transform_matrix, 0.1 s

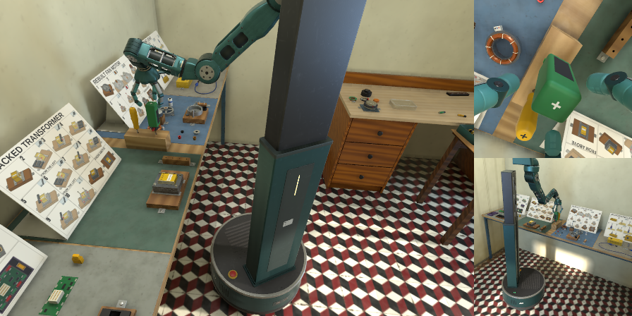R 374 398 1033, 0 0 -100, -87 49 0, 74, tips 0 -45 152, 39 23 152, -39 23 152. Base. Camera -741 539 1573, 71 -36 -61, -42 -91 4
matrix: -0.492 -0.870 -0.003 0.374 -0.870 0.492 0.004 0.398 -0.002 0.004 -1.000 1.033; gripper: 0.074; thumb: 0.000 -0.045 0.152; index: 0.039 0.023 0.152; middle: -0.039 0.023 0.152
base: 0.000 0.000 0.000

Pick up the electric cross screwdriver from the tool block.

matrix: -0.492 -0.871 -0.002 0.373 -0.871 0.492 0.005 0.399 -0.004 0.004 -1.000 0.995
